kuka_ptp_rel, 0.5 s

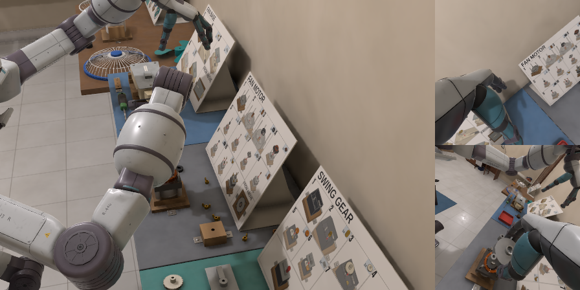R joints 116 33 -60 105 106 -83 -27, 641 23 195, 0 0 -100, -17 98 0, 69, tips 22 13 153, 33 102 154, 9 102 154. L joints 119 66 -47 108 75 -97 34, 709 397 321, 0 0 -100, -100 0 0, 119, tips 22 14 152, 30 -130 154, 6 -130 154. Torso joints 291. Camera 737 -1275 1004, 3 84 -54, 100 -5 -2

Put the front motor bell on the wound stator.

R: PTP_REL {A1 -2.82, A2 0.66, A3 -0.66, A4 1.00, A5 -1.83, A6 1.25, A7 -1.60}
R: GRIP(54.2)
